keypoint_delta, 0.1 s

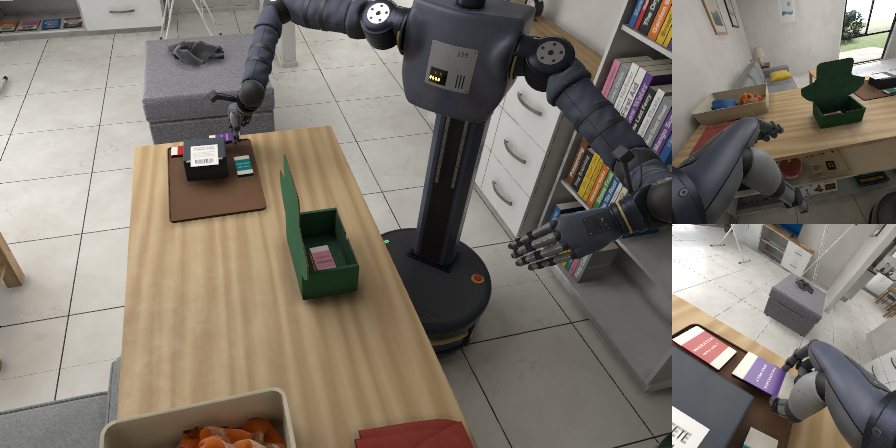R -295 873 1380, -20 98 -6, -29 0 96, 24, tips 15 20 124, 16 75 125, 7 43 66, -10 40 59, -21 40 53. L 398 663 699, -32 86 39, 90 14 41, 96, tips 15 12 123, 21 -106 124, 4 -106 125, -13 -107 122, -28 -104 102. Base. Camera 927, 2 67 74, 100 -3 0

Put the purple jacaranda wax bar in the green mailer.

R520459504500500512504500482t502523494i502476494m500500498r500501499l500501498 L501500500i500500500m500500500r500500500 B500500500
